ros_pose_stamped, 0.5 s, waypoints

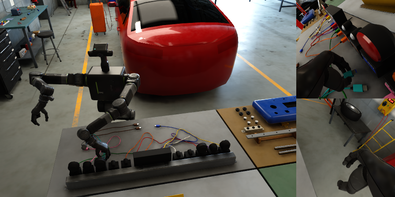R 443 -368 219, 10 9 -99, 76 -65 1, 44, tips 15 17 124, 23 76 125, 7 76 126, -10 41 66, -21 39 60. L 593 83 44, 14 3 -99, 16 -99 0, 12, tips 15 -32 124, 24 -58 125, 6 -60 125, -10 -42 57, -22 -41 51. Base. Camera 1595 508 1191, -83 -10 -55, -9 100 -3
right_pose: {position: {x: 0.4431, y: -0.3681, z: 0.2186}, orientation: {x: -0.905, y: -0.420, z: -0.064, w: 0.022}}
right_gripper: {position: 0.0442}
right_thumb: {thumb_x: 0.0150, thumb_y: 0.0171, thumb_z: 0.1241}
right_index: {index_x: 0.0235, index_y: 0.0762, index_z: 0.1252}
right_middle: {middle_x: 0.0068, middle_y: 0.0762, middle_z: 0.1257}
right_ring: {ring_x: -0.0095, ring_y: 0.0406, ring_z: 0.0656}
right_little: {little_x: -0.0212, little_y: 0.0391, little_z: 0.0598}
left_pose: {position: {x: 0.5928, y: 0.0830, z: 0.0442}, orientation: {x: -0.994, y: -0.080, z: -0.070, w: 0.007}}
left_gripper: {position: 0.0124}
left_thumb: {thumb_x: 0.0148, thumb_y: -0.0317, thumb_z: 0.1237}
left_index: {index_x: 0.0242, index_y: -0.0584, index_z: 0.1254}
left_middle: {middle_x: 0.0058, middle_y: -0.0598, middle_z: 0.1248}
left_ring: {ring_x: -0.0103, ring_y: -0.0423, ring_z: 0.0565}
left_little: {little_x: -0.0218, little_y: -0.0414, little_z: 0.0513}
base: {forward: 0.0000, left: 0.0000, turn_left: 0.000}

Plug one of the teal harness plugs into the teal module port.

right_pose: {position: {x: 0.4425, y: -0.3677, z: 0.2189}, orientation: {x: -0.905, y: -0.420, z: -0.064, w: 0.022}}
right_gripper: {position: 0.0443}
right_thumb: {thumb_x: 0.0150, thumb_y: 0.0172, thumb_z: 0.1240}
right_index: {index_x: 0.0241, index_y: 0.0767, index_z: 0.1256}
right_middle: {middle_x: 0.0067, middle_y: 0.0756, middle_z: 0.1250}
right_ring: {ring_x: -0.0095, ring_y: 0.0406, ring_z: 0.0657}
right_little: {little_x: -0.0215, little_y: 0.0397, little_z: 0.0596}
left_pose: {position: {x: 0.5583, y: 0.1481, z: 0.1430}, orientation: {x: -0.991, y: -0.100, z: -0.089, w: 0.011}}
left_gripper: {position: 0.0003}
left_thumb: {thumb_x: 0.0178, thumb_y: -0.0567, thumb_z: 0.1139}
left_index: {index_x: 0.0208, index_y: -0.0446, index_z: 0.1204}
left_middle: {middle_x: 0.0055, middle_y: -0.0477, middle_z: 0.1198}
left_ring: {ring_x: -0.0105, ring_y: -0.0424, ring_z: 0.0566}
left_little: {little_x: -0.0214, little_y: -0.0415, little_z: 0.0510}
base: {forward: -0.0002, left: 0.0001, turn_left: 0.000}
